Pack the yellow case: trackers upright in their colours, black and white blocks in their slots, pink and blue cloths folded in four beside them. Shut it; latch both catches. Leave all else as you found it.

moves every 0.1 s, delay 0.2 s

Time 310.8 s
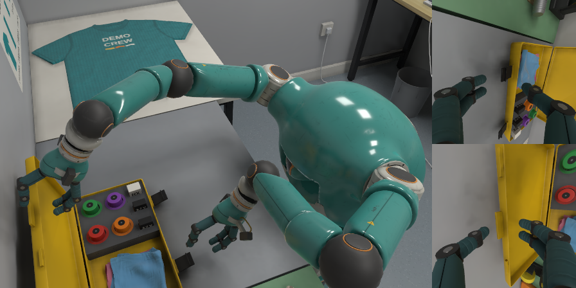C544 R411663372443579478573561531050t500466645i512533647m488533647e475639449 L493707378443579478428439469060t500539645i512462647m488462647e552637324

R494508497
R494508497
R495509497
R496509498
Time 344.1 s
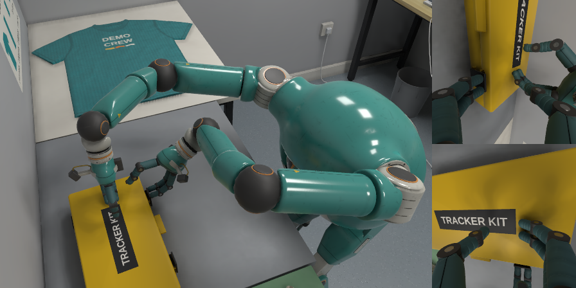C544 R434706404508597476462525589049t500466646i512532647m488533646e461659485 L451705421425560472446420475067t500544645i512459646m488460646e520647370

R501510501 L503500500i500512499m500507500
R501509501 L505500501i500508500m500503500
R501508501 L507500502i500503500m500495500
R501507502 L508501504i500494501m500490501
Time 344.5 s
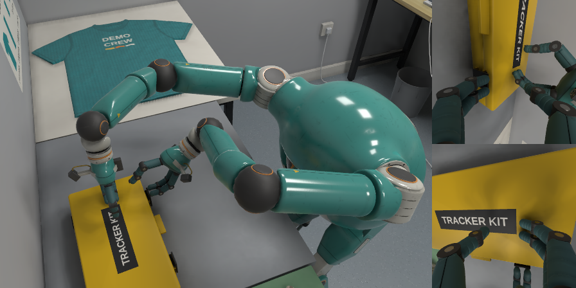C544 R434706403508597476462525589051t500466646i512534647m488534647e461659485 L453704421424558471447419476057t500544645i512471646m488468646e520647370

R501507502i500499500 L509501505i500488501m500490500
L508501504i500488501
Ri500498500 L505500502i500491500m500497500
Rm500513502 L502500501
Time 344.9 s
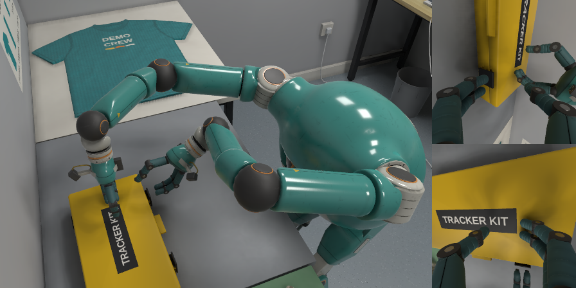C544 R435705403509597476462526589051t500466646i512535647m488535647e461659485 L457704423423557471448418476067t500544645i512462647m488459646e520647371

hold
Rm500513501
Rm500512501
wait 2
Rm500512501 L499501500
hold
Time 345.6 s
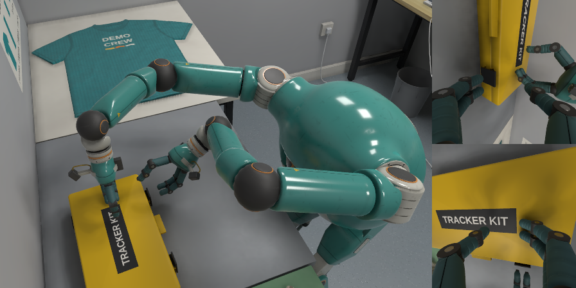C544 R435705404509597476462526589051t500466646i512534647m488534647e461659485 L457704423423558471448418476070t500544645i512457647m488457647e520646371

Rm500511501
hold
Rm500511501
hold
R501506501t500492500i500507500m500519500 L500501499
R501504502t500483500i500516500m500530498 L501501497
R500501502t500481500i500518500m500537496 L503502493e502496495
R499497503i500517499m500535495 L505503489
R498493504t500494499i500509499m500527495 L507503485
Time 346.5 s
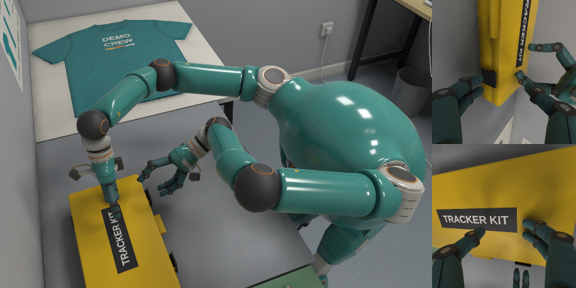C544 R435705404509597476462526589079t500452646i512546647m488549646e461659486 L458705421423558471448418476070t500544645i512457647m488457647e521646369

R499488504i500503499 L508503482
R500484506500502500500i500499500m500489503 L509503481
R500484511501504500500m500481504 L510503480
R500485517501507501500m500481504 L509503480
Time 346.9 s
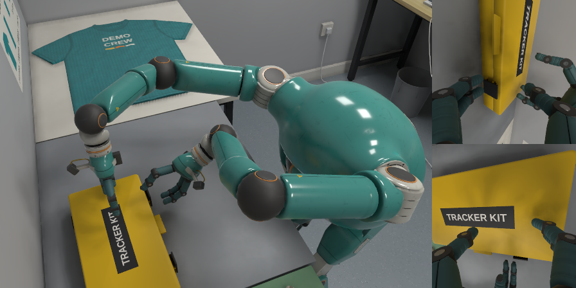C544 R435700406509597476464525590099t500447645i512554646m488572643e462657487 L462706414423558471448418476070t500544645i512457646m488457647e522645362

R500486521502509501500 L508503480
R500486525502510501500 L508503480e508495484
R500486527503511501500 L508503480e508496485
R500486528503511501500 L508502481
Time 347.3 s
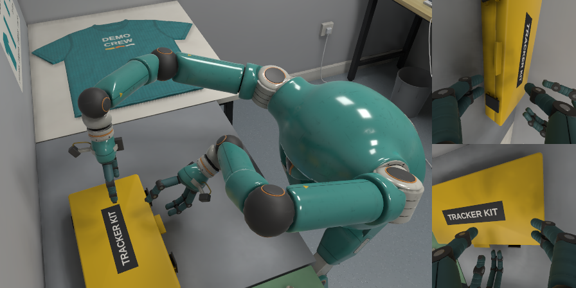C544 R434693415504597478475523594091t500446645i512553647m488554647e463653495 L465707405423557471448418476070t500544645i512457646m488457647e526645354

R500486527503511501500 L507502481
R502487527503512501500 L504502483
R503489527502512501500 L502502487
R505490527502511501500 L499501491
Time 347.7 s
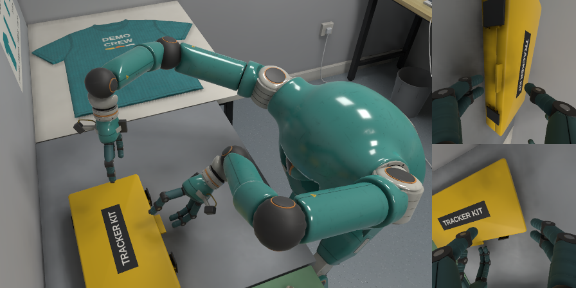C544 R435687427498598482492518598090t500446645i512553647m488554647e465650504 L468708397423557471448418476070t500544645i512457646m488457647e529644346

R508492527502511501500 L495500494
R511494527502511501500 L493500496
R513496528501511501500e513494527 L493500497
R514496528501511501500e514494527 L493500497
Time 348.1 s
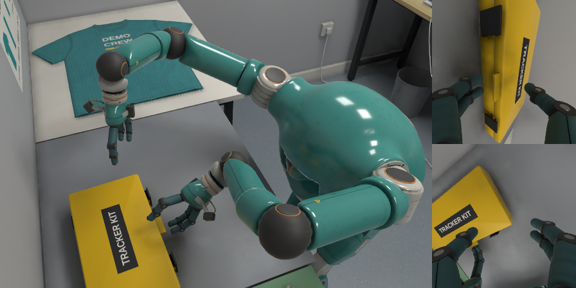C544 R438684439493599485508515598090t500446645i512553647m488554647e469648514 L466708394423558471448418476070t500544645i512457646m488457647e530645344

R515496527501512501500 L494500498
R515497527501512501500 L496500499
R514497527501511501500 L497501499
R514496527501511500500
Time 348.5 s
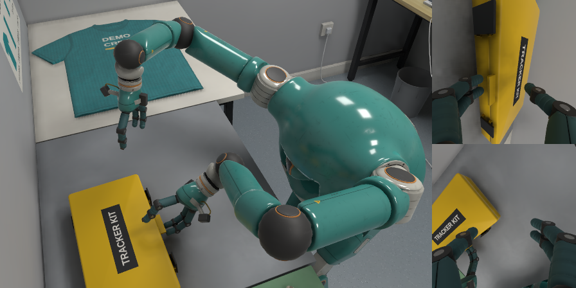C544 R444682451488599488525515596090t500446645i512553647m488554647e476646526 L464708393424558471448418476070t500544645i512457646m488457647e530645344

R514496527501511500500
R513497525501510501500
R511497522501509501500
R509498517501507501500
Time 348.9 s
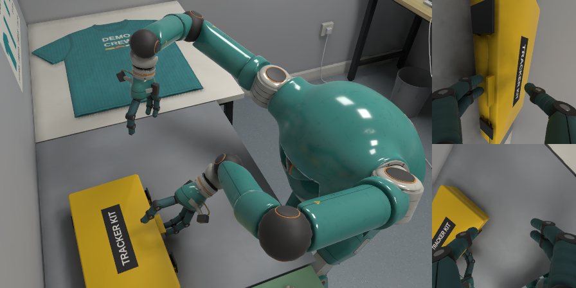C544 R450680463485599491540514590090t500446645i512553647m488554647e483646536 L463708393423557471448418476070t500544645i512457646m488457647e530645344

R506499511501505500500
R503499506
R501500502500501500500
hold
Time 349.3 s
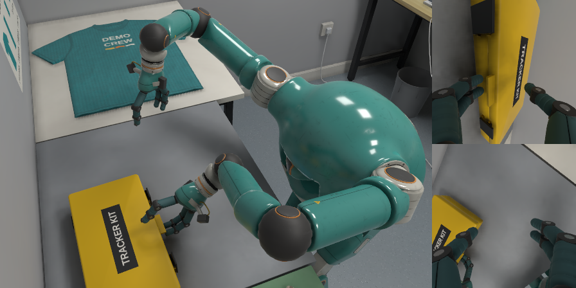C544 R453680468484598494547513587090t500446645i512553647m488554647e487646540 L463708393423557471448418476070t500544645i512457646m488457647e530645344

R500500500
hold
L500499500
L500498500
L500498500
L499497500
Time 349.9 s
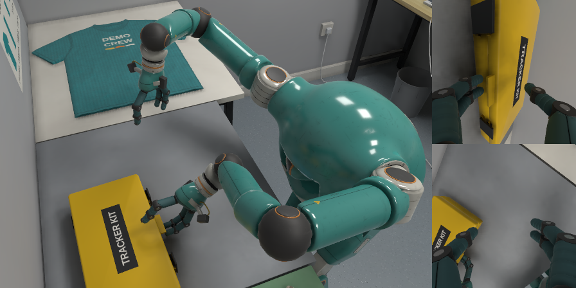C544 R453680469483598494548514587090t500446645i512553647m488554647e487646540 L463708393423558471448418476070t500544645i512457646m488457647e530645344

L499496500
L500496500
L500497500
L500497500
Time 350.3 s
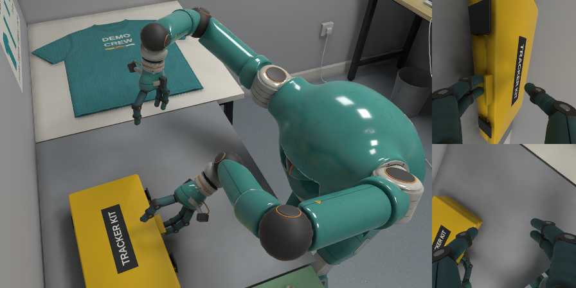C544 R453680469483598494548514587090t500446645i512553647m488554647e487646540 L463707393423558471448418476070t500544645i512457646m488457647e531644344

L500496499
L500496499
Li500502500
L499499500i500503500m500503500
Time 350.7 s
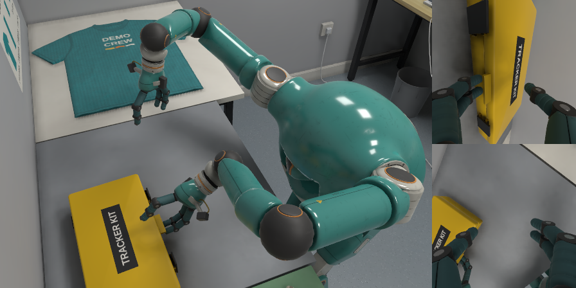C544 R453680469483598494548514587090t500446645i512553647m488554647e487646540 L463706393423558471448418476072t500544645i512455647m488455647e531644343

Li500504500m500504500
Li500505500
Lm500505500
Li500506500m500506500
L500498500
Li500507500e501495502
L499497500m500506499
L499497500i500507500m500506499
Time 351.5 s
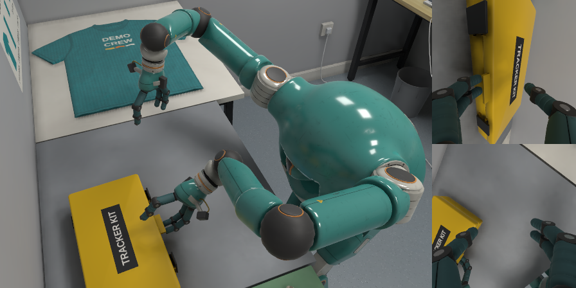C544 R453680469483598494548514587090t500446645i512553647m488554647e487646540 L463705393424558471447418476071t500544645i512455647m488455647e531643344

L499497499
Lm500504500
hold
Lm500502501
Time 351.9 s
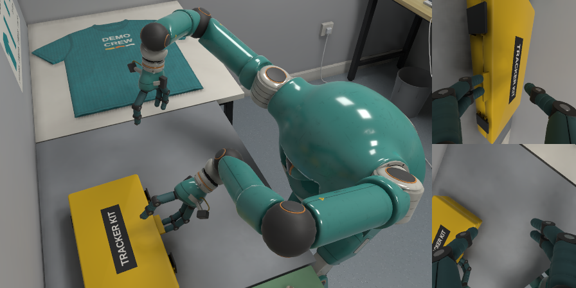C544 R453680469483598494548514587090t500446645i512553647m488554647e487646540 L463704393424558471447418476068t500544645i512458647m488459646e532642344

Li500504500
hold
Rt500490500i500509500m500509500 L500500500t500508500i500495500m500493500
R501500501t500483501i500514501m500517500 L501500501t500516500i500484500m500482500
R502500502500501500500t500481500i500519500m500519500 L504500502t500523500i500472499m500470499
R503500502500502500500 L508500503t500525500i500472499m500473499
R505500503500502500500 L512499504t500515500i500483499m500484499
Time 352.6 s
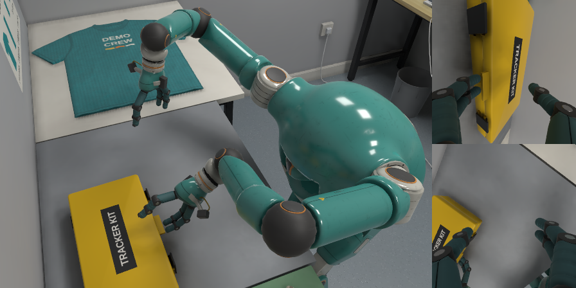C544 R453680469483598494548514587121t500430646i512567647m488570647e487646540 L464704393423557471448418476099t500559646i512443647m488442647e531642344

R506500504499503499500 L514499505
R506500505499503499500 L515497504500500498500t500502499
R506500505500503500500 L517495502501500497500
R507500504500503500500 L519493499502500496500
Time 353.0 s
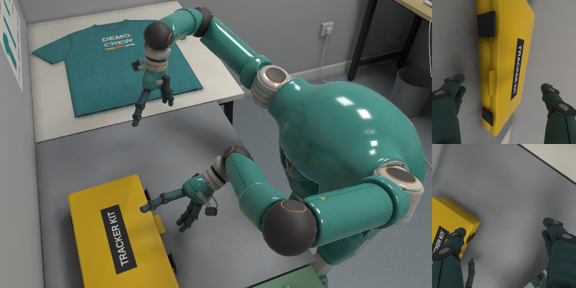C544 R456680471484598494552514584126t500425645i512574647m488575647e489646542 L470703395424558471447419476126t500574646i512426646m488425646e532641344

R507500504499503500500 L521491497502500494500e511487492
R507500505499503500500 L522489496503500492500
R507500505500503499500 L523488495504500491500
R506500504500503499500 L523488494503500491500
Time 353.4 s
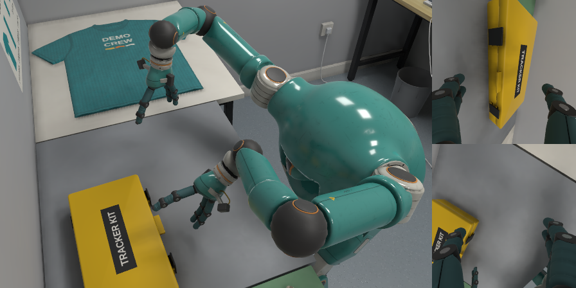C544 R459680473483598493556515582126t500425645i512574647m488575647e492646544 L479699394429565473440424473126t500575645i512426646m488425646e537636340

R505500503 L522488494503500491500
R504500503500502500500 L522489494504500491500
L521489493504500491500
R501500501 L520489493503500491500
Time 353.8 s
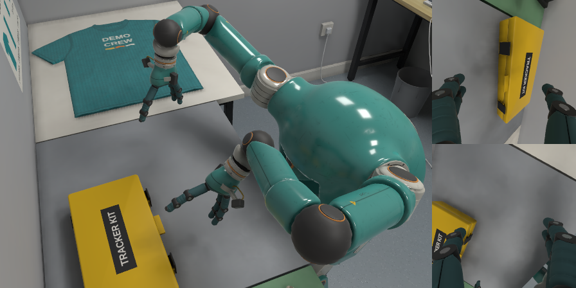C544 R461680474484598494559514580126t500425645i512574647m488575647e493646546 L489694391439576477431435470126t500575645i512426646m488425646e544632334

L520489493503500490500e518491490
L519490493503499491500e518492490
L516491493503499492500e515495491
L512493495502500494500
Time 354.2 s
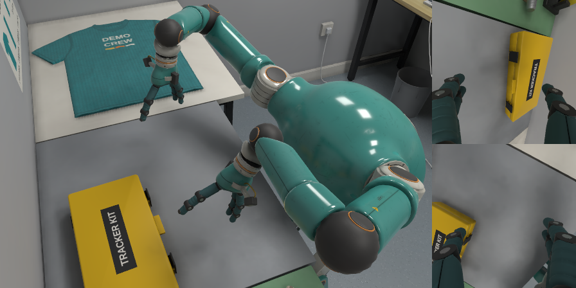C544 R461680475484599494559514579126t500425645i512574647m488575647e494646546 L498690388450584481422446467126t500575645i512426646m488425646e552629329

L508495496502500496500
R500500500 L505498498501500497500
hold
hold
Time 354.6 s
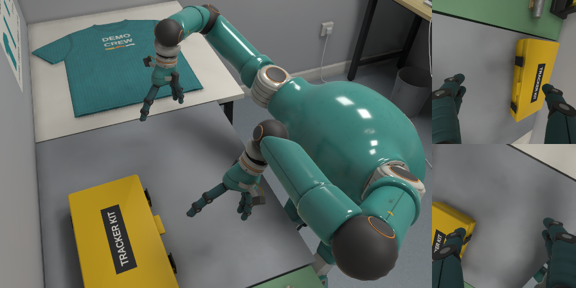C544 R461680475484599494559514579126t500425645i512574647m488575647e494646546 L503687386456588484419453465126t500575645i512426646m488425646e556628326

hold
hold
hold
hold
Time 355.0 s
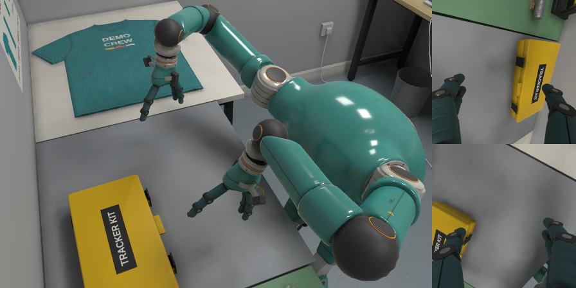C544 R461680475484599494559514579126t500425645i512574647m488575647e494646546 L503687386456588483419453465126t500575645i512426646m488425646e556628326

hold
hold
hold
hold
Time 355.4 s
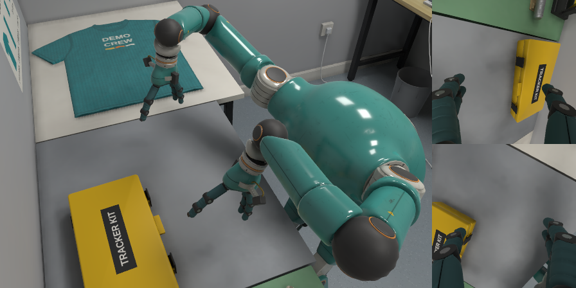C544 R461680475484599494559514579126t500425645i512574647m488575647e494646546 L503687386456588483419453465126t500575645i512426646m488425646e556628326

done
